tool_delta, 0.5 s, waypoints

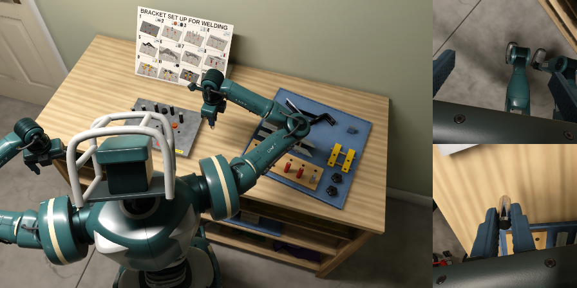R -2 1033 770, 0 100 0, 34 0 94, 15. L -531 1044 581, 0 100 0, 96 0 29, 110. Base. Camera 1200, 1 84 54, 100 -1 0

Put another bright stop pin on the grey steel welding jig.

R636496522500501495485 L500499500500500500500 B500500500
